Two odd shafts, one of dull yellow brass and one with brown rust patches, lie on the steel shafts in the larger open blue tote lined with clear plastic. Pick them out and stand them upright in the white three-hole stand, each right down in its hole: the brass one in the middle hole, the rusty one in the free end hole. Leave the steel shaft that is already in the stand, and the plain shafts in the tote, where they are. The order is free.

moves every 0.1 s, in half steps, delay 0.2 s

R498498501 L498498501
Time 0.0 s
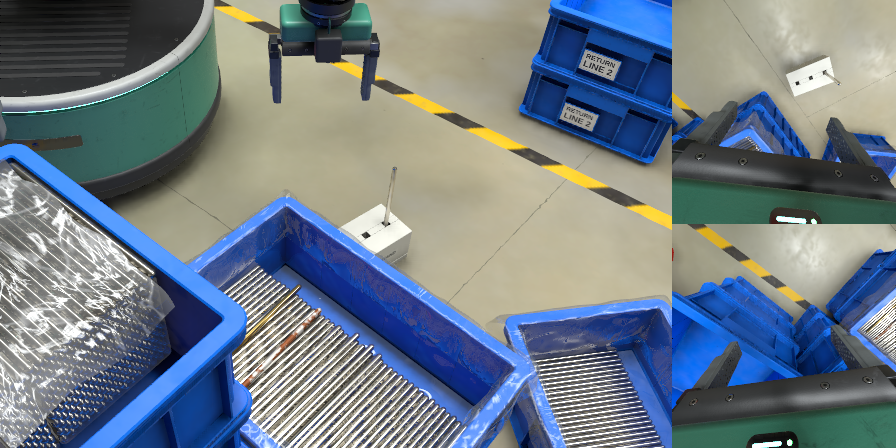C548 R404630392500600500599500512110e313583412 L504654447500600500599500511110e547588529

hold
L493498499499498503500
L482500495498494510500
L472502491499490516500
L460502485497484521500e498514495
L447500480495480528500e497514493
L438496475498476534500e498516490
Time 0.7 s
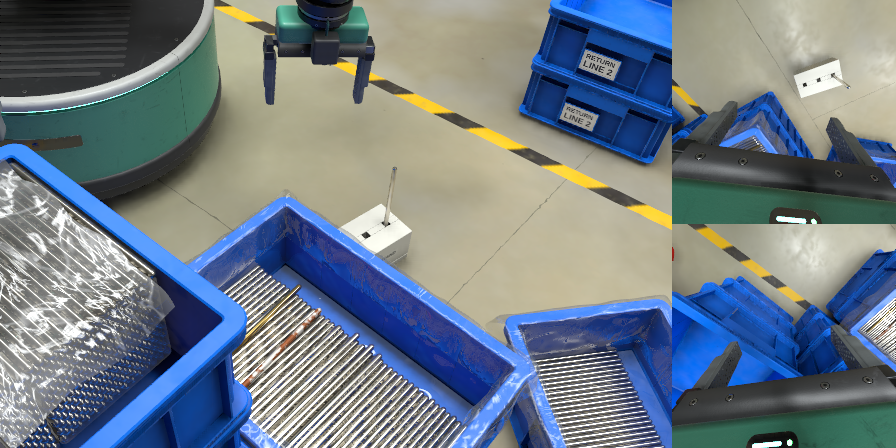C548 R404630392500600500599500512110e313583412 L499655445491600499598509517110e546590528

L430492472499470540500
L423482465499466547500
L417474459502460552500e492530488
L415464449504456557500e493526484
L416452441508452562500e492528482
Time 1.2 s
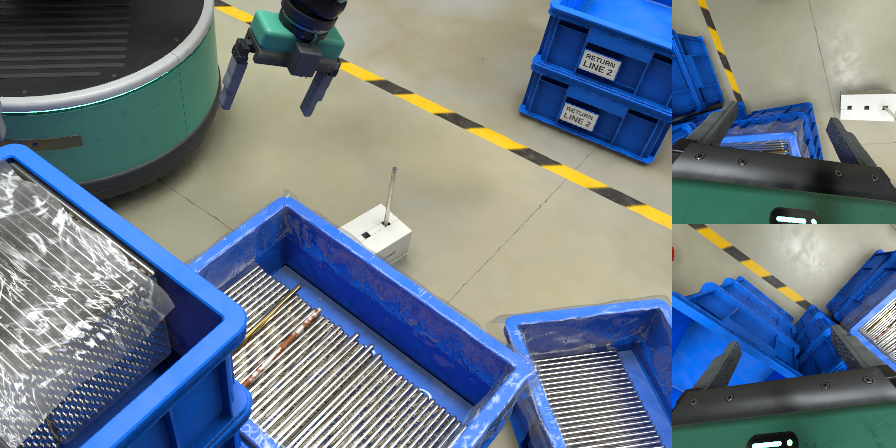C548 R404630392500600500599500512110e313583412 L483653438461592491583539539110e545595526

L421440433514448569500e489534481
L430430424521444574500e488536479
L442422416527440578500e487534477
L460418408531440583500e485538476
L479416402537440586500e482540475
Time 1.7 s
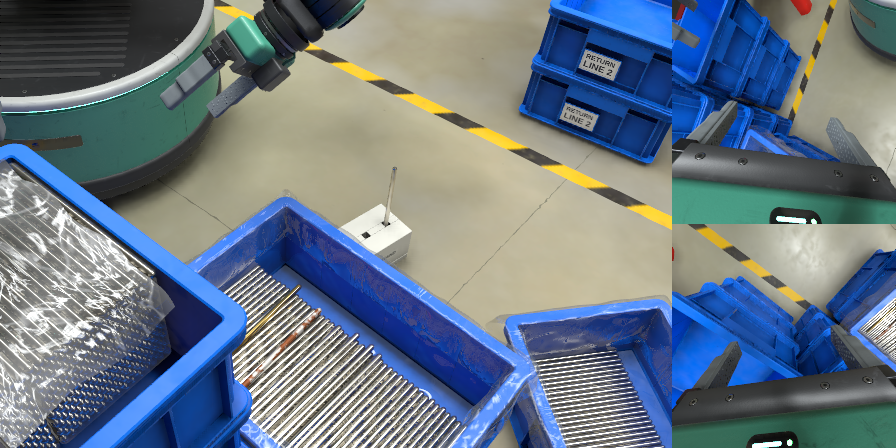C548 R404630392500600500599500512110e313583412 L462640421423557472523566572110e543603521

L501424396546440591500e480540472
L521434392549440594500e480538470
L536452391556440598500e476540467
L550474392561444600500e475540465
L558502397563446601500e474538461
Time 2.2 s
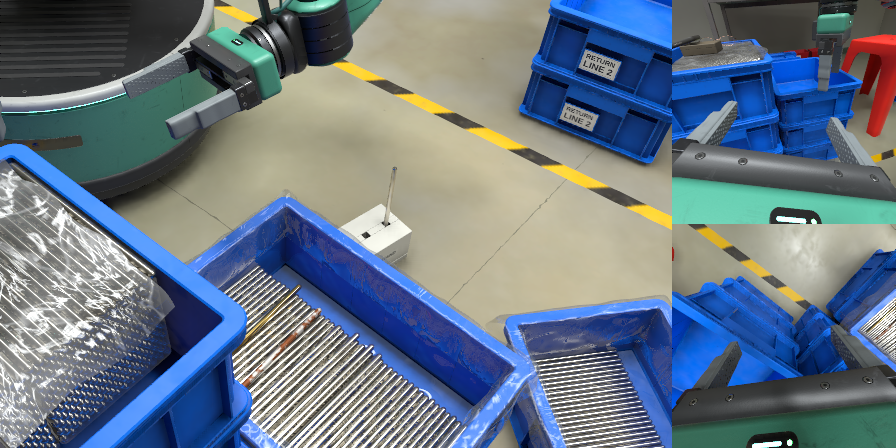C548 R404630392500600500599500512110e313583412 L458620394422508438440516578110e538612514

L561526406568448601500
L556554420572450599500
L544578434573452598500
L528598450574454596500
L511610466577454592500
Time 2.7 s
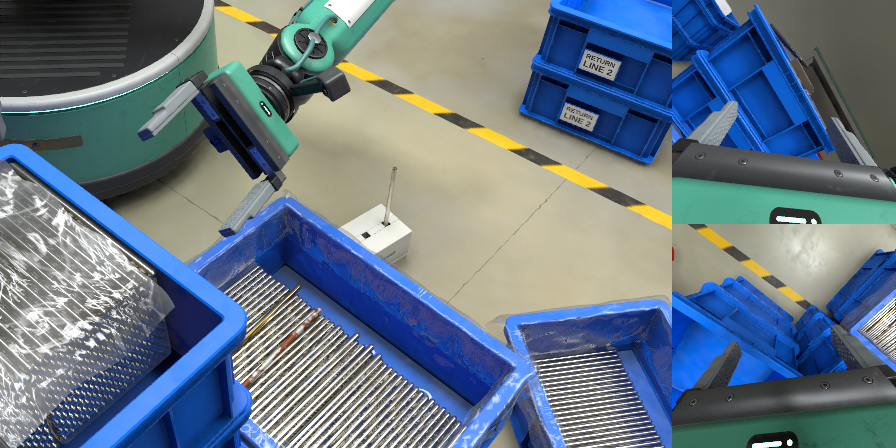C548 R404630392500600500599500512110e313583412 L473622368461501408447418522110e532621504

L497618484578454585500
L494616501578454570500e469516455
L502600514573458548500e476506456
L514576522564462530500e482500460
L523560527558466516500
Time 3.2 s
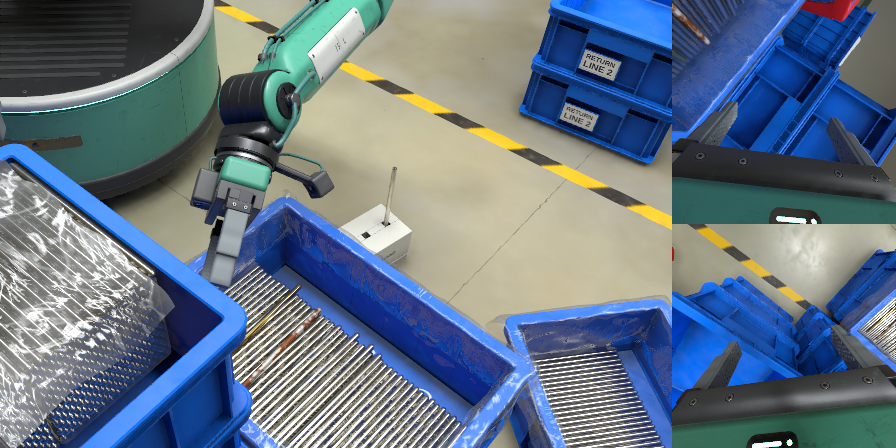C548 R404630392500600500599500512110e313583412 L476655360484552416535424446110e522628490

L526544532554470508500
L526534539551472505500
L521526541546476503500
L515518544543478502500
L513510543540480501500
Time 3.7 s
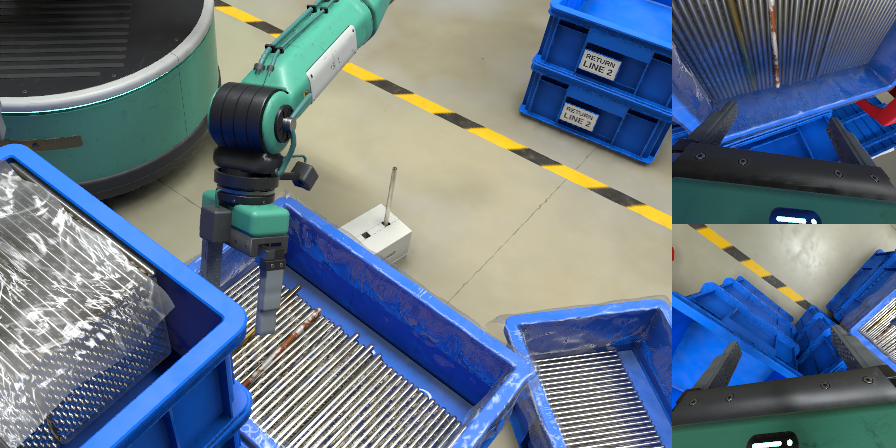C548 R404630392500600500599500512110e313583412 L482669367494584446561460431110e520627483

L509504540538484500500
L507500539533486500500
L503496536529488500500
L503494531527488501500
L503492525522490501500
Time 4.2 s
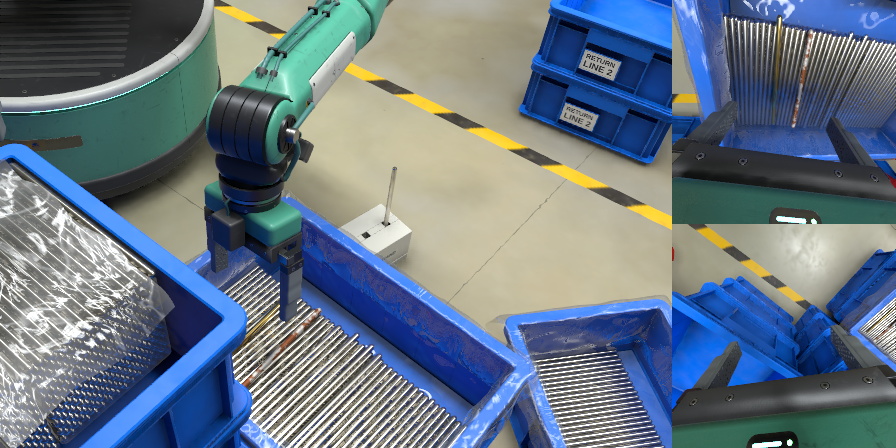C548 R404630392500600500599500512110e313583412 L485672378499598479573486433110e517625477

L503490521517494499500
L499492518513496499500
L499494512509496500500
L499496507504498500500
L499496503502500499500
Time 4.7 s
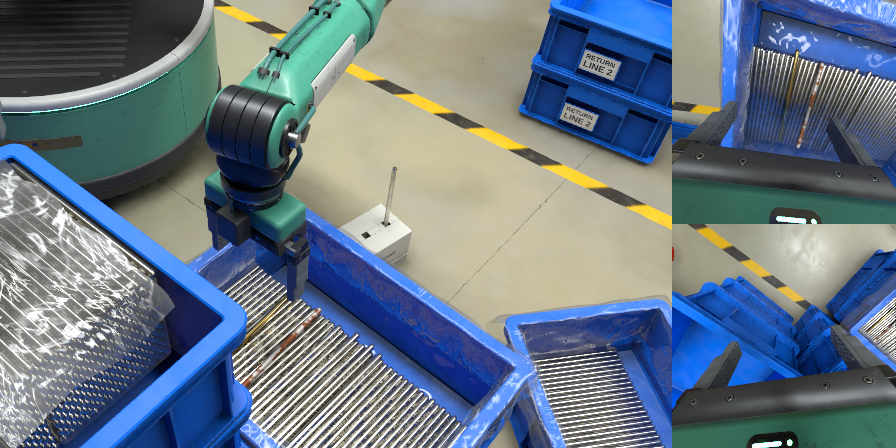C548 R404630392500600500599500512110e313583412 L486671385500600498578499438110e516623474

hold
hold
L500498500
hold
hold
L498496501
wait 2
L505510496500500500460
L507524490500500500460
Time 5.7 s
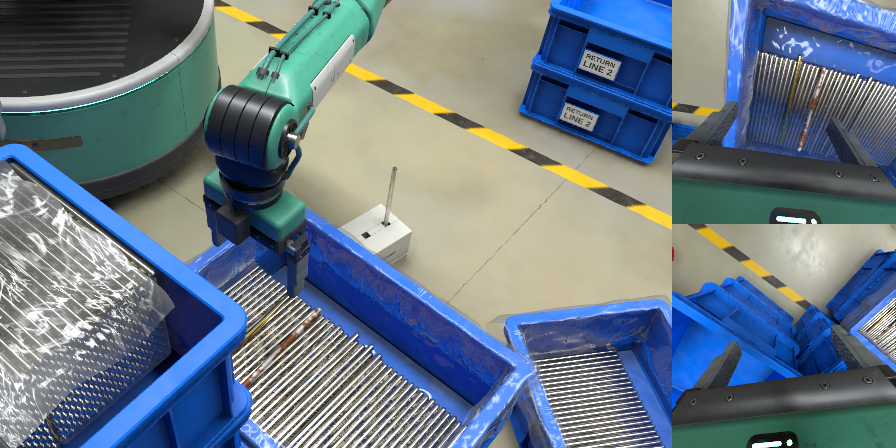C548 R404630392500600500599500512110e313583412 L486671386500600500579500438110e516623473

L508530490500500500460
L507530490500500500460
L506540493499500498460
L505550496499500498474
L504562498
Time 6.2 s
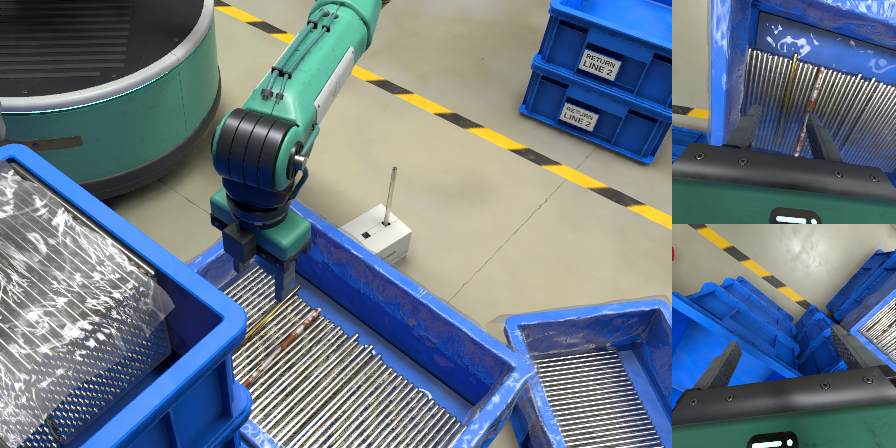C548 R404630392500600500599500512110e313583412 L487677383500600501579501438046e514624472

L502566499
L500552500
L498530501
L498514501
L500504500
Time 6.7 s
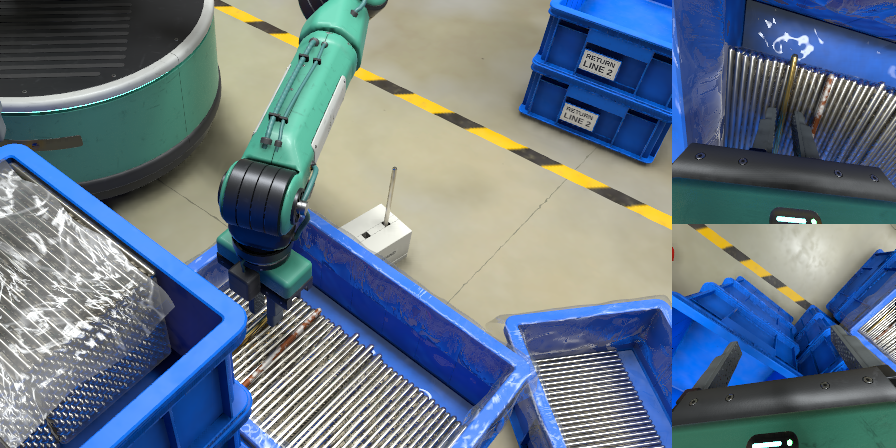C548 R404630392500600500599500512110e313583412 L488693382500600501579500438020e510629472

hold
hold
L498498501500500500480
hold
hold
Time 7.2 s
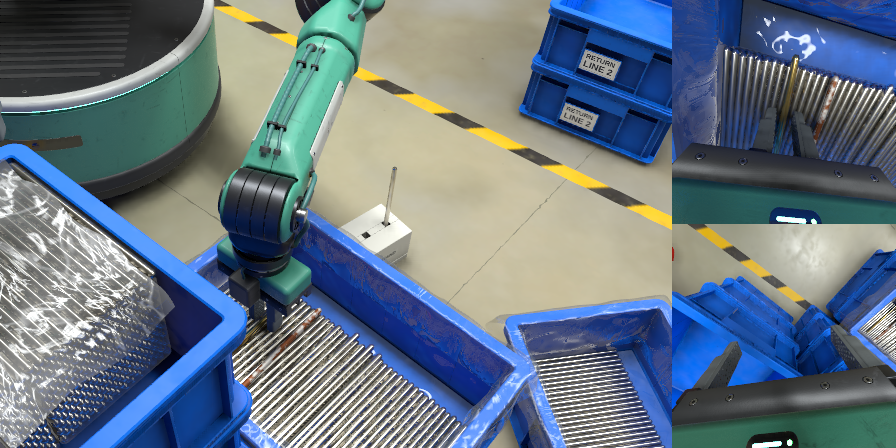C548 R404630392500600500599500512110e313583412 L488695382500600500579500438020e509630473

hold
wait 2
L500478500
L500454500
L500424500
L501404502500502500500
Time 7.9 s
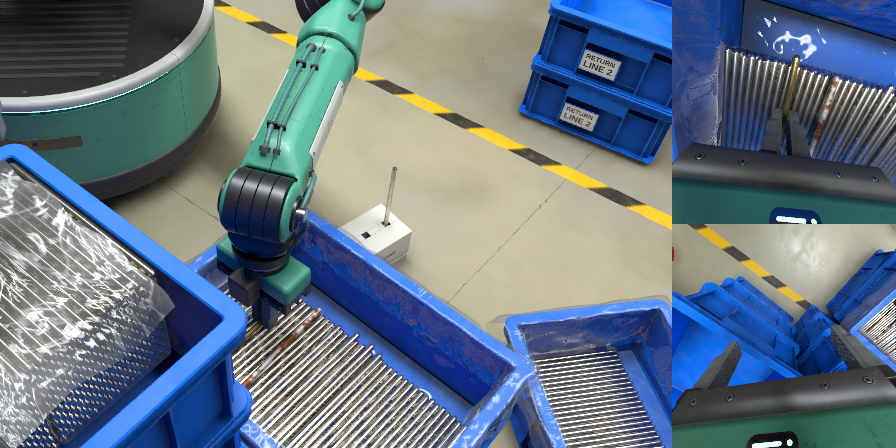C548 R404630392500600500599500512110e313583412 L488694383500600501579500438007e509629473

L501394508499506498500
L505400520500510496500
L509430540502520490500
L516456554503528483500
L517474562502532481500
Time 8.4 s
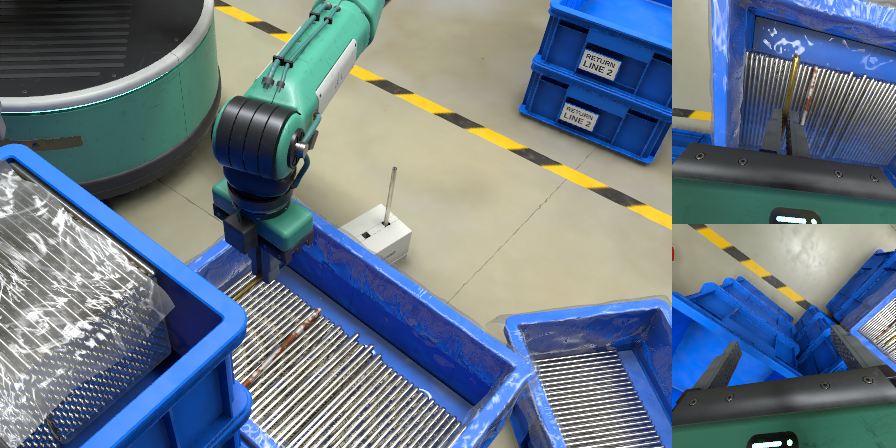C548 R404630392500600500599500512110e313583412 L489670385502600500576498435007e516622473

L515478561503532483500
L515480561503530483500
L517480561503530483500
L517480561503532483500
L514480560503532483500
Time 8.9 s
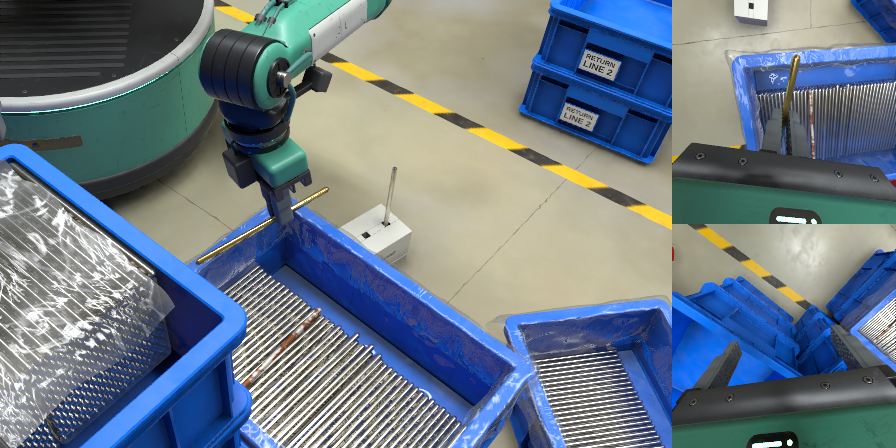C548 R404630392500600500599500512110e313583412 L493662400518598499554489416007e526617483

L516482559502532481500
L517488561502532481500
L517494561503530483500
L515500561503530483500
L517506562501532484500
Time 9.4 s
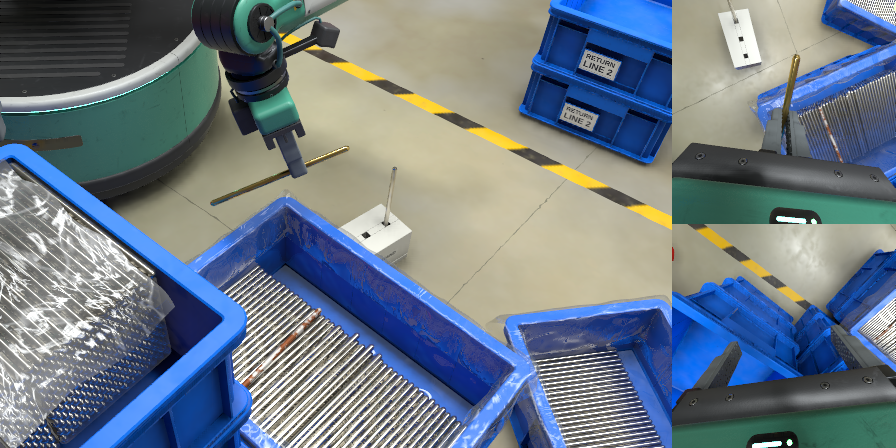C548 R404630392500600500599500512110e313583412 L498658417533594493524485404007e535610495

L516512565501532484500
L516518565503530483500
L516524565503530483500
L518532564502532481500
L517538567502532481500
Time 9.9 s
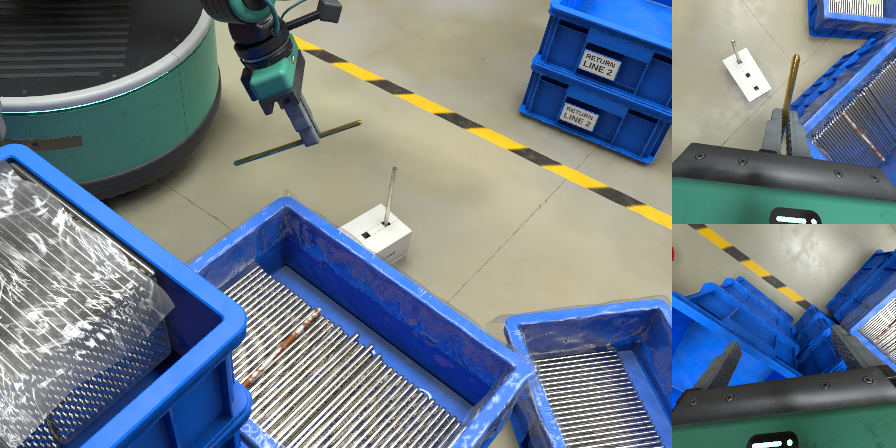C548 R404630393500600500599500512110e313583412 L502661434544588483492485401007e542602509

L518544569503532483500
L518550569501532484500
L518556569501532484500
L517560571503530483500
L517562571502530481500
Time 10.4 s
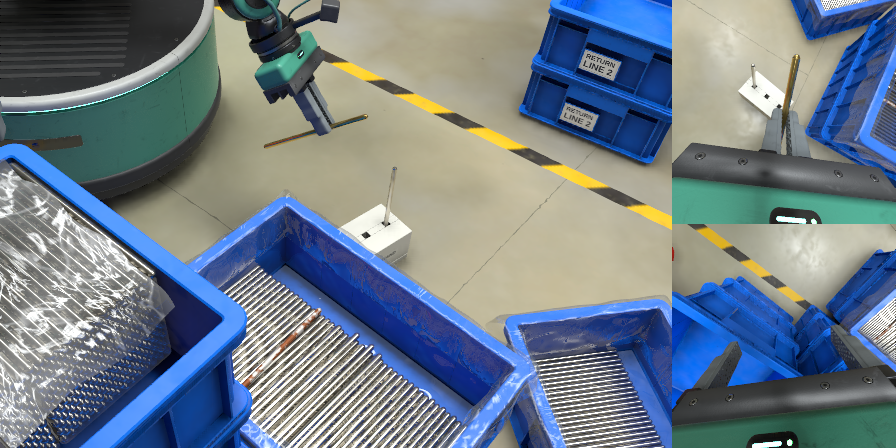C548 R404630393500600500599500512110e313583412 L507673452552580470461491408007e546594523

L516558565501530484500
L509536540502520490500
L502510514
hold
hold
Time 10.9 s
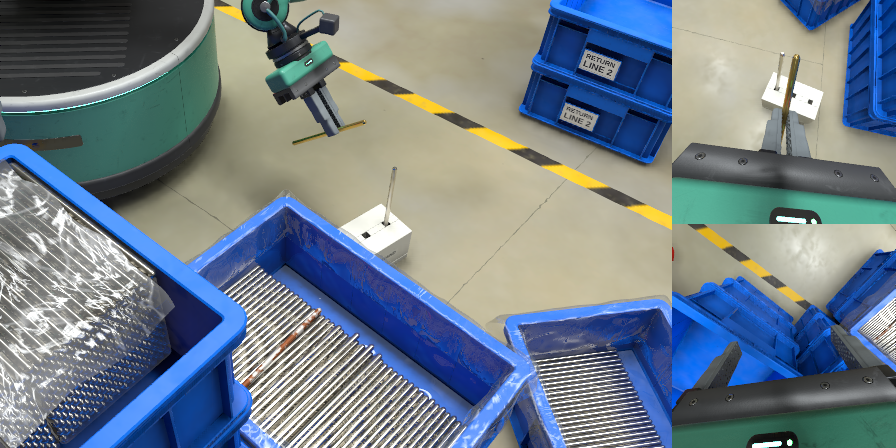C548 R404630393500600500599500512110e313583412 L512688468553573458438500422007e546592530

L510500484489504490500
L522502470478510481500
L524502467474514477500
L523500468474514477500
L519500469474514477500
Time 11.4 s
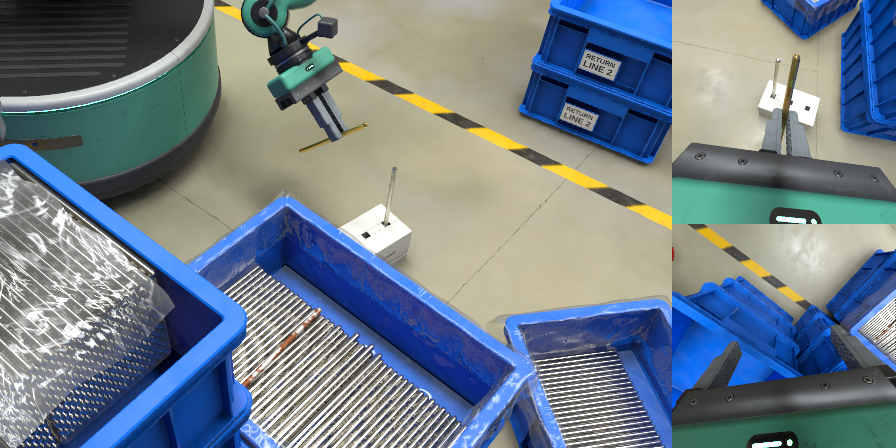C548 R404630392500600500599500512110e313583412 L514689465556566451435499424007e545595530

L521500469474514477500
L521500469474514477500
L519500469475514478500
L517500470475514478500
L520498471474514477500
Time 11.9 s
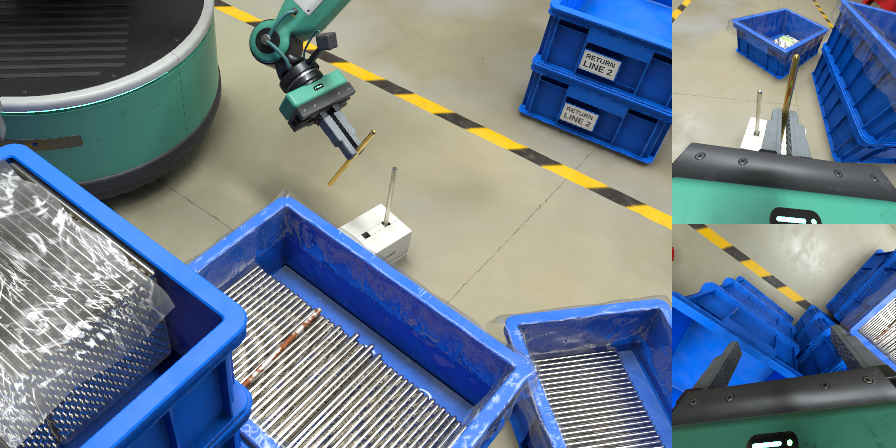C548 R404630392500600500599500512110e313583412 L520690456560539430425497434007e543603529

L520500471474514477500e486532484
L518502472477514478500
L512512477481510482500
L507522486486506489500
L504522494
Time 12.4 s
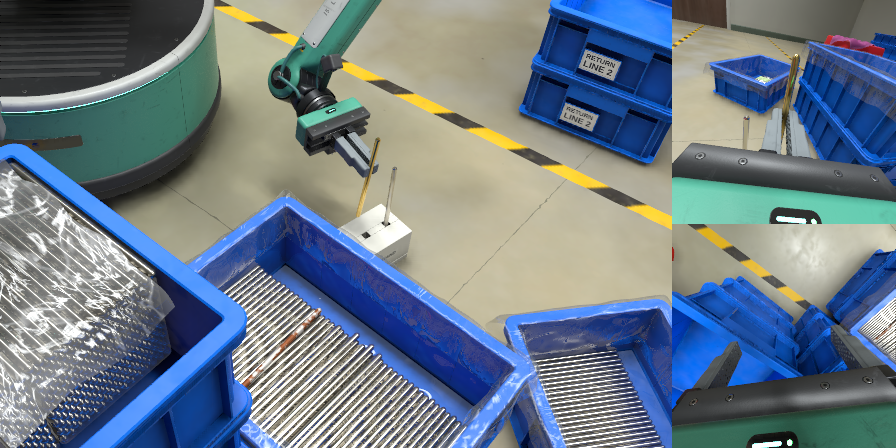C548 R404630392500600500599500512110e313583412 L525691448555508417417499445007e540611526

L502520499
L500522500
L500528500
L498548501
L499564503
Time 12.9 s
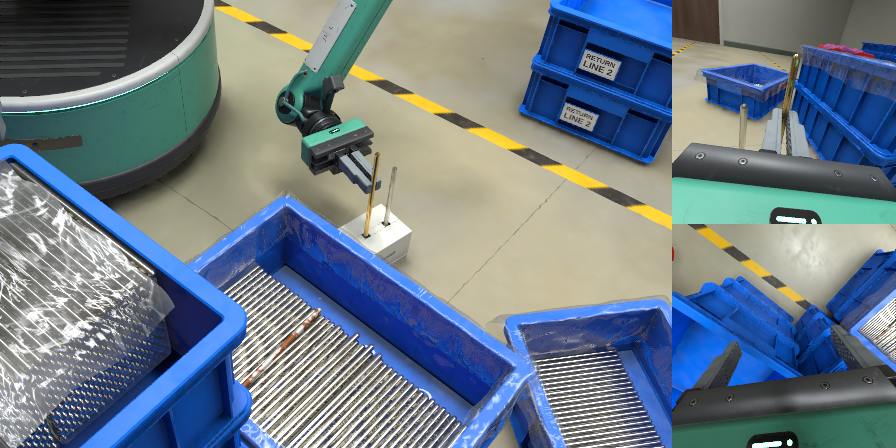C548 R404630393500600500599500512110e313583412 L527698446553500415415500447007e535620524

L499554503
L500532500
L500512500500500500500
L500502500
hold
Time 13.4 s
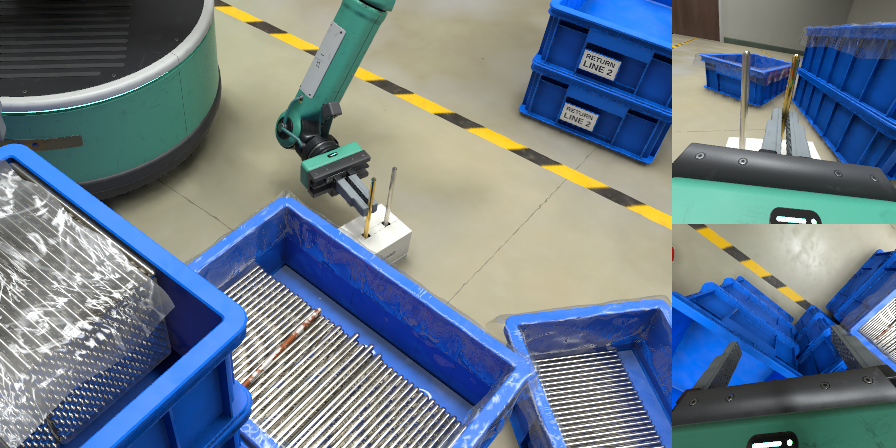C548 R404630392500600500599500512110e313583412 L526711446553500415415500447007e529629522

hold
L500498500500502500515
hold
hold
hold
L488488517500498500500
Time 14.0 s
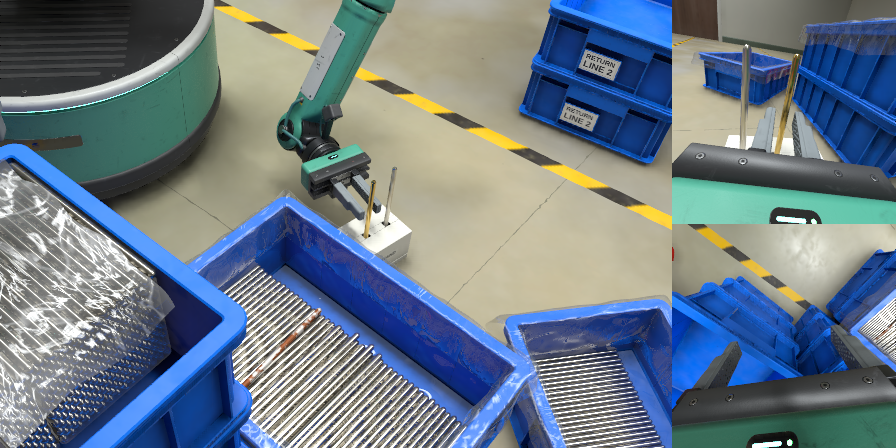C548 R404630392500600500599500512110e313583412 L527711446552500415415500448022e530629522

L466476546499496503500
L462458542501490511503e517478514
L476440500500484520500
L490430463500480524504
L494428452501478526500
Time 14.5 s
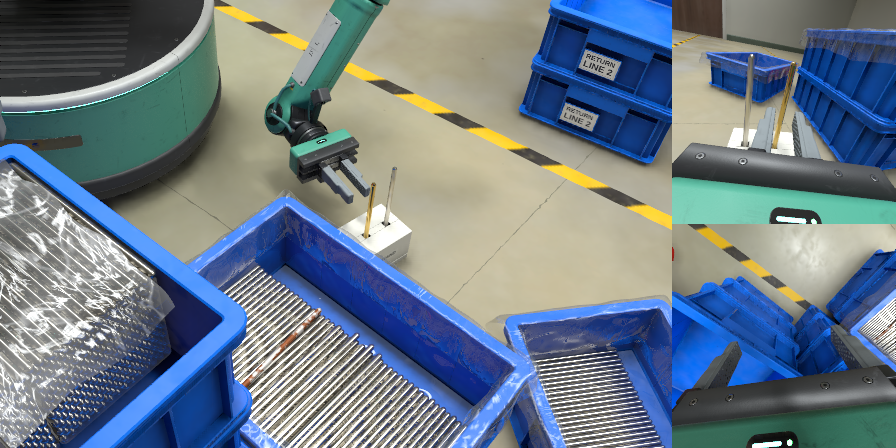C548 R404630393500600500599500512110e313583412 L521707453555503417417497445024e532626525

L494428452502476528500
L494428452502476528500
L494430452501478526504
L494430452501478526500
L492432453501478526503
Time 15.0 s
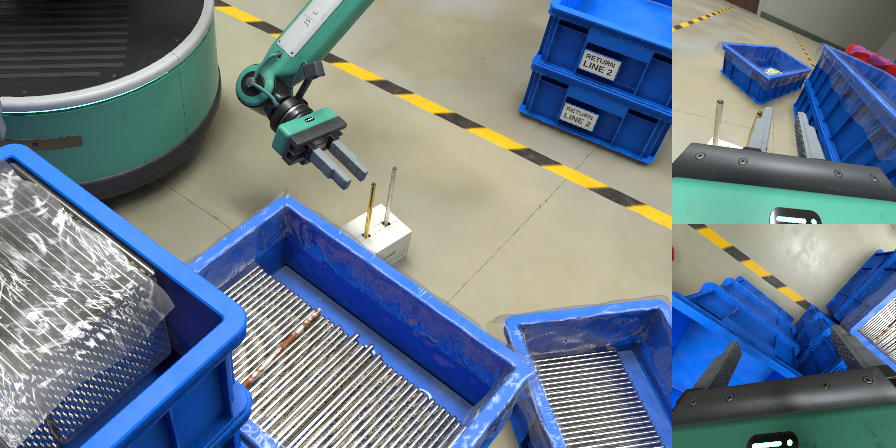C548 R404630392500600500599500512110e313583412 L519688441569520430433479429028e537617523

L492436453501478526500e504486470
L490444454501478526500
L491450456501478526500
L489456457502478528504
L489460457502476528500
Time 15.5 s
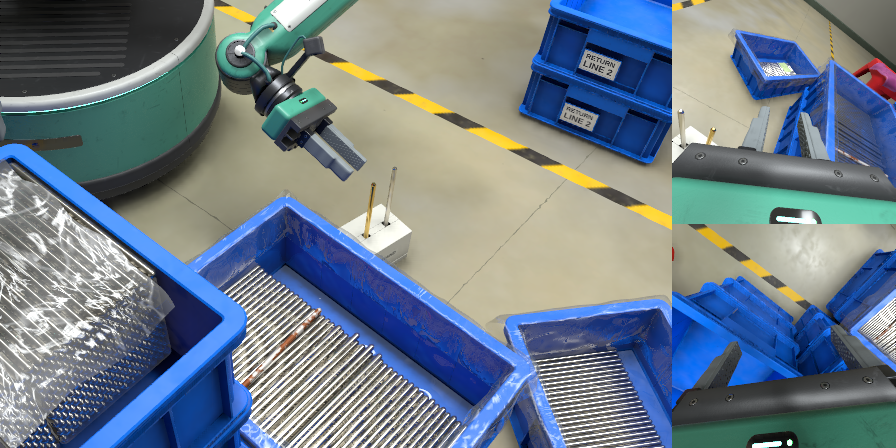C548 R404630392500600500599500512110e313583412 L516670427574541447459465416035e538613515

L486468456501476526500
L487474457501478526500
L487480457501478526503
L485486458501478526500
L484492459501478526500
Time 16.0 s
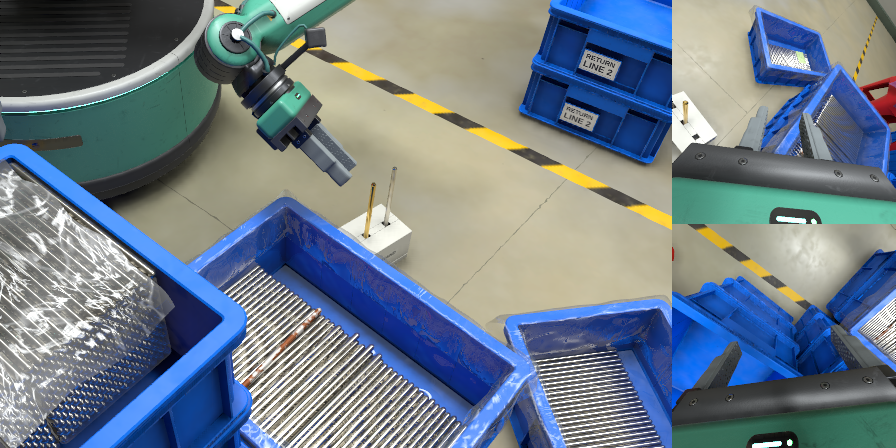C548 R404630392500600500599500512110e313583412 L514662416572559462485460410039e535616506

L484496459501478526500
L482504460502478528500
L482508460502478528500
L483512462501478526503
L482510460499478527500
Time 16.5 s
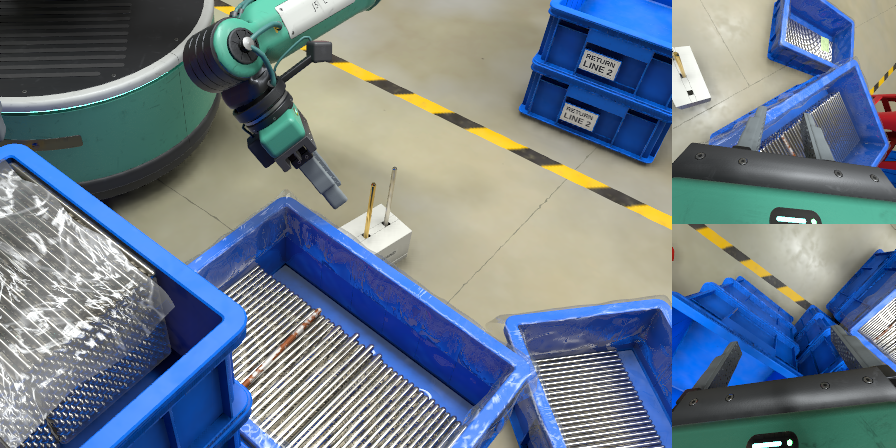C548 R404630392500600500599500512110e313583412 L509661405561576477515461409042e528622495

L482510460501476526500
L479512459501478526500
L479512459501478526500
L482510460501478526500
L481508458499478527503
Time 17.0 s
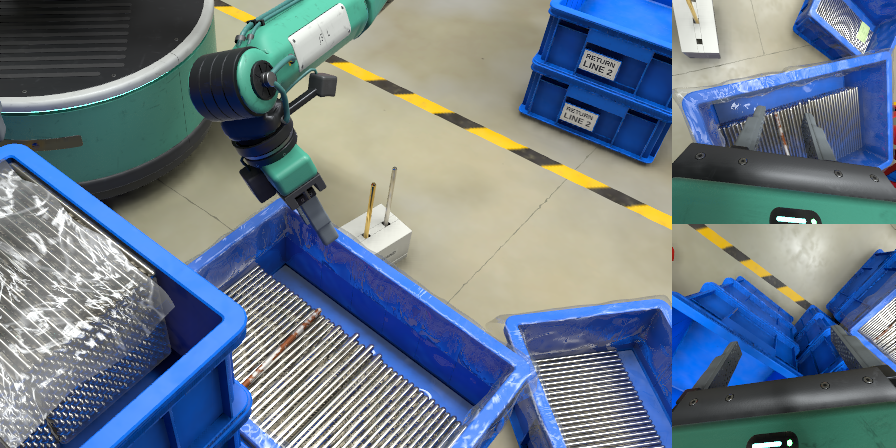C548 R404630392500600500599500512110e313583412 L504665393541591490545471416045e517628481

L479508459499478527500
L479510459501478526500
L480508456501478526500
L480508456502478528500
L479508459501478526500
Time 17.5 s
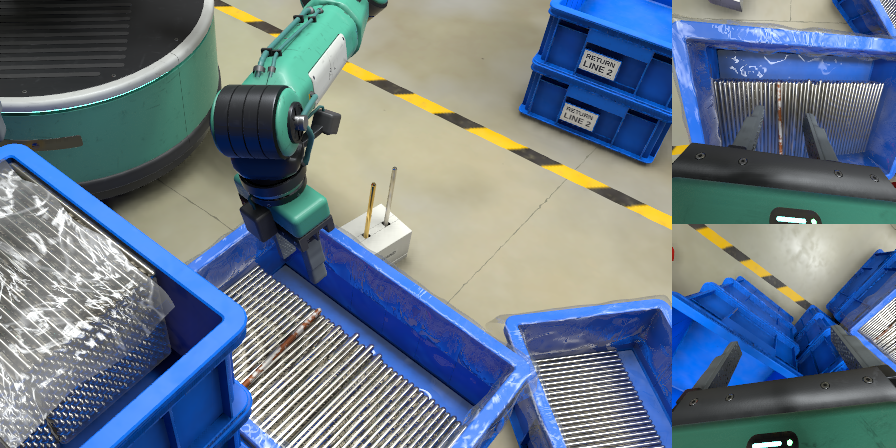C548 R404630392500600500599500512110e313583412 L499668382520598497566485426048e509630473

L483506468500482520503
hold
L499498498499498503500
hold
hold
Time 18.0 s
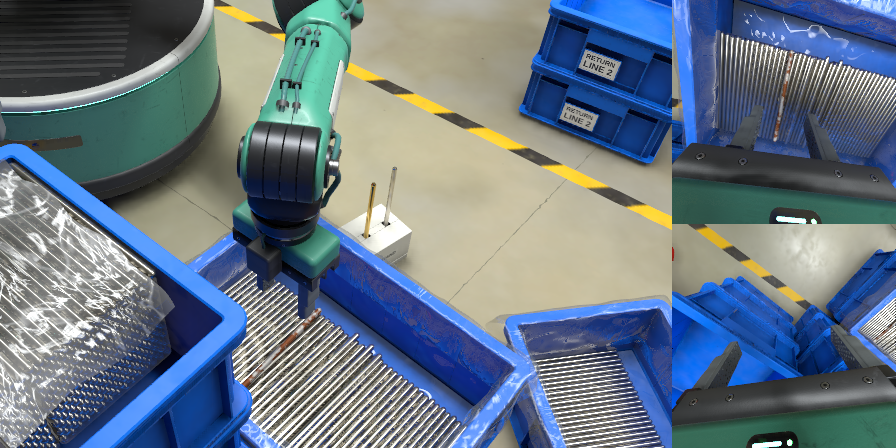C548 R404630392500600500599500512110e313583412 L495670373500600501578500438051e502629465

hold
hold
L500524500499500498469
L500552500
L498568501500502500500
L500566500
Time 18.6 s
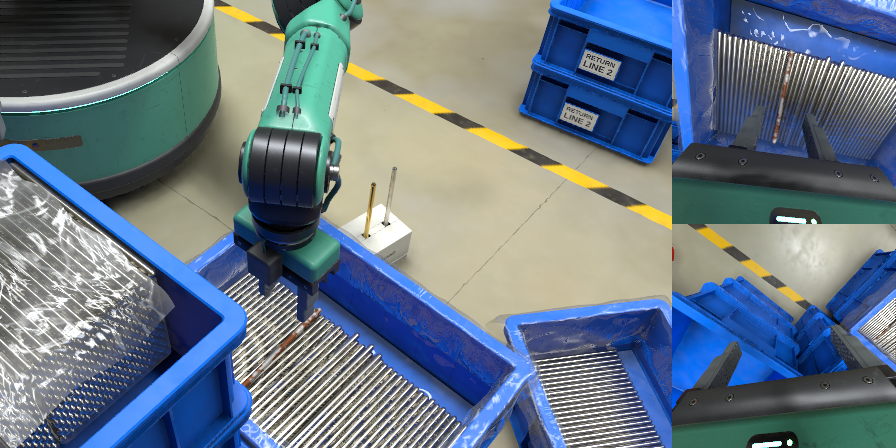C548 R404630392500600500599500512110e313583412 L495676373500600500579500438026e501631466

L501566502
L499564503
L498546501
L500526500
L502512499
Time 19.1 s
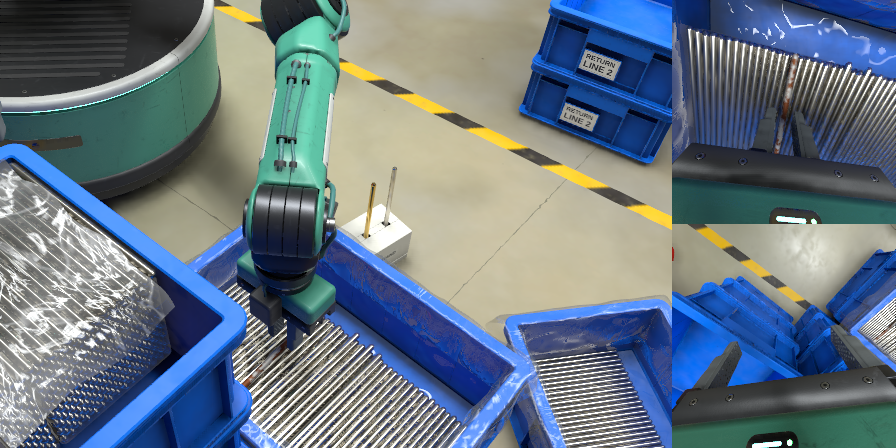C548 R404630392500600500599500512110e313583412 L495693373500600500578500437020e498634466

L500506500
hold
hold
L500496500500500500480
hold
hold
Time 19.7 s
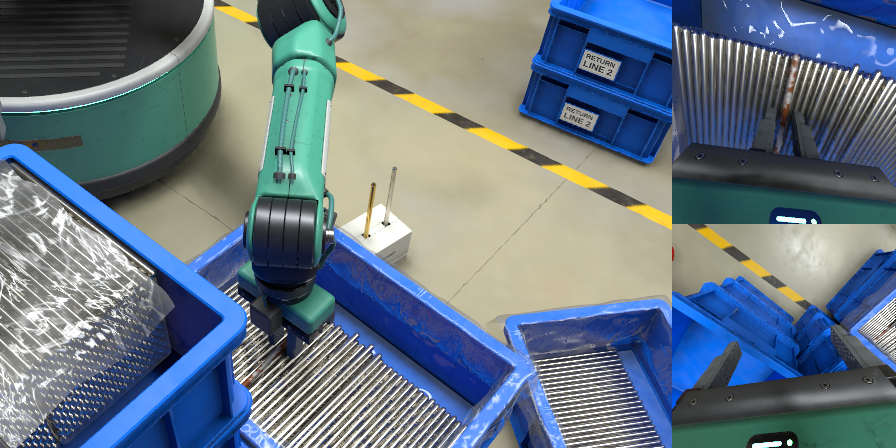C548 R404630392500600500599500512110e313583412 L495695373500600500578500438020e497635466

hold
hold
hold
L499478503
L499454503
L500426500
